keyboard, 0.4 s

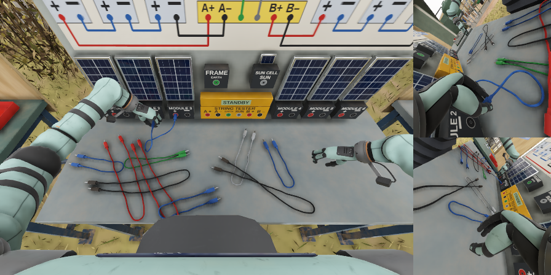R 409 543 273, 6 99 13, -91 0 42, 26, tips 13 20 105, 18 59 105, 3 58 106. L -221 547 448, 1 99 11, -100 0 5, 8, tips 12 -26 104, 16 -47 105, 3 -47 105. Base. Head 0 54. Camera 631, 0 82 57, 100 0 0

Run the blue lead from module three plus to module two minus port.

L> a1 f2 w13 q2 x8 thumb -1 0 -1 middle 0 1 0
